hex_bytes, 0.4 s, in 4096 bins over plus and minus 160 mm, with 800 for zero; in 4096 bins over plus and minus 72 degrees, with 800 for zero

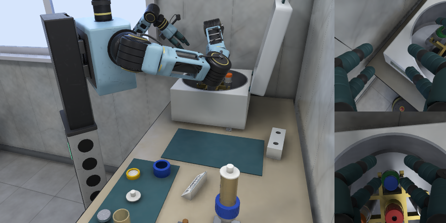R 225 389 1250, 20 86 47, 91 0 -41, 35, tips 18 -25 131, 19 26 131, -19 22 132, -19 -21 132. L 61 313 1355, 63 74 21, 32 0 -95, 45, tips 19 31 131, 19 -31 132, -19 -31 131, -19 31 131. Base. Camera 602, -2 45 89, 100 5 0

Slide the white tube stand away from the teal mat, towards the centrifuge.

7F187A6487F081181770280073C8008008B880080089E7F78007597F7800800800800800800992800800800800800800800800800800800800800800800
